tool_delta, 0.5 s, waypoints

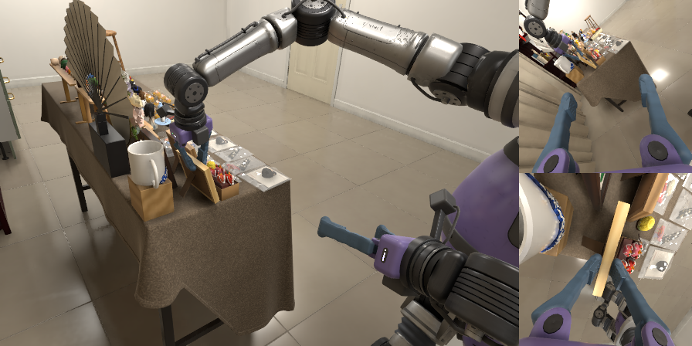R -134 394 754, 2 96 28, 74 -20 64, 14. L 166 333 427, -40 31 86, 90 32 30, 100. Camera 511, 3 48 87, 100 -5 0

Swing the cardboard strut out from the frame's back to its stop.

R506498514500501500486 L500500500500500500501
